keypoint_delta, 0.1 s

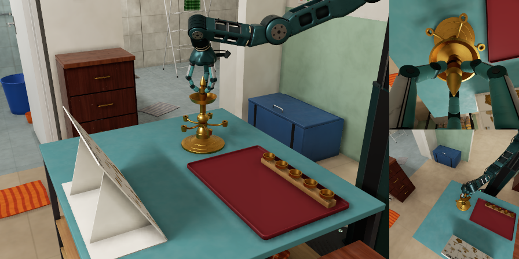R 26 445 1398, -1 100 0, -28 0 -96, 28, tips 0 -22 152, 19 11 151, -19 11 151. Base. Camera 677, 0 40 92, 100 1 0

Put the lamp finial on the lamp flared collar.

R499500500489500512516500488t500496500i505502500m496502501
